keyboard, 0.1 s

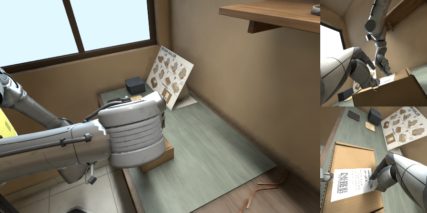R -55 593 618, -2 98 -17, 9 17 98, 0, tips 17 39 133, 20 52 134, 7 47 74, -11 44 66. L -166 565 556, 73 46 50, -29 88 -38, 20, tips 14 -24 134, 17 -72 135, 7 -47 80, -11 -44 71. Base. Camera 690, -3 58 82, 100 6 0

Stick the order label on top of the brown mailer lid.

L> w1 x5
